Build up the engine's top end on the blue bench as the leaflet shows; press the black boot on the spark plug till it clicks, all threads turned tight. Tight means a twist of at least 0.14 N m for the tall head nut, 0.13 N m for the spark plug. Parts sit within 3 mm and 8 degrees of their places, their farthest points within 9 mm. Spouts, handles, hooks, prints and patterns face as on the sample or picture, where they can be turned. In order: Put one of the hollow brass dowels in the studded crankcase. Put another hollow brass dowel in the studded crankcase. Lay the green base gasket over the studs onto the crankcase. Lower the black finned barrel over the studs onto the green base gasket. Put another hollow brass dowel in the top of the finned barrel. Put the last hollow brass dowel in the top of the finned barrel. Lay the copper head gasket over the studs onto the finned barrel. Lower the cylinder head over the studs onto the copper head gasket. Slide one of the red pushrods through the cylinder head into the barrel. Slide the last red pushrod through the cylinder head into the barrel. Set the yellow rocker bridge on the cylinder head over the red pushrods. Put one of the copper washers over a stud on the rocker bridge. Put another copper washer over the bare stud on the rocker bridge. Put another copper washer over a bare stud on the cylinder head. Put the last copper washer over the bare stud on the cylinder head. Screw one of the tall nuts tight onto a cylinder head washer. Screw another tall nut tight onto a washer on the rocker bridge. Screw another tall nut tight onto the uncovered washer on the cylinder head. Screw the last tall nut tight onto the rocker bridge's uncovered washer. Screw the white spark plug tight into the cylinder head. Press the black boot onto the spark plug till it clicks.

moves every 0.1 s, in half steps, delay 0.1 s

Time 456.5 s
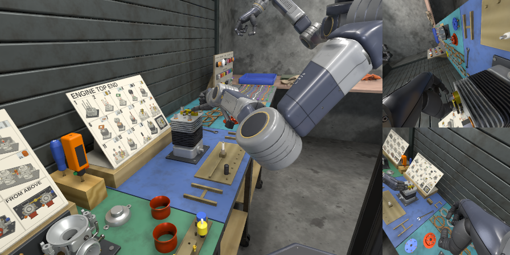C522 R569493540499598482400500508012t517528606i518566608m507544574r490541566l479539559e645495522 L504560463422541548448501415009t515470624i515436625m506457574r490460565l479461559e536539339

L504500502499462502500
L504500502500464500500
L504500502500464500500
L503500504499464502500
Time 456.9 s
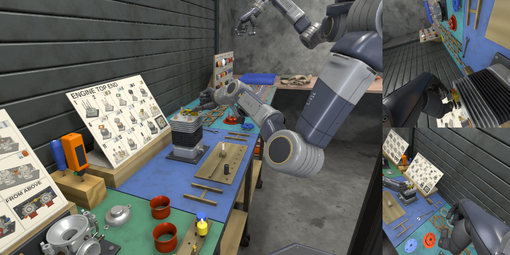C522 R569494540499598482400500508012t517528606i518566608m507544574r490541566l479539559e644495523 L504561463412542524473500404009t515470624i515436625m506457574r490460565l479461559e555555350

L503500504501464503500
L503498504502464501500
L502496505502464501500
L500496504501466503500
